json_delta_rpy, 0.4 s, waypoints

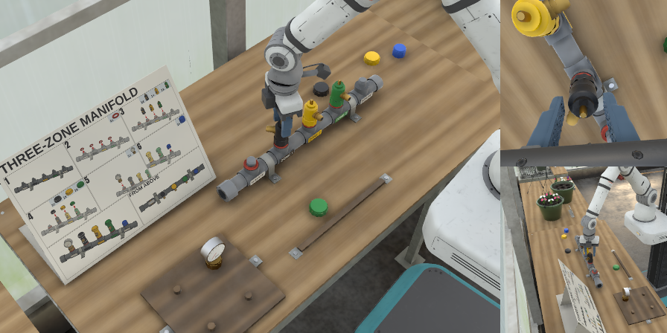R 549 174 135, -1 -1 -100, -87 49 0, 41. Base. Camera -48 947 1228, 41 -46 -79, -75 -67 0

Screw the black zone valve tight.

{"arm": {"position": {"x": 0.1, "y": -0.1, "z": 0.1}, "rotation": {"roll": 0.7, "pitch": 0.1, "yaw": 54.1}}, "base": {"forward": 0.6, "left": 0.0, "turn_left": 0.0}}
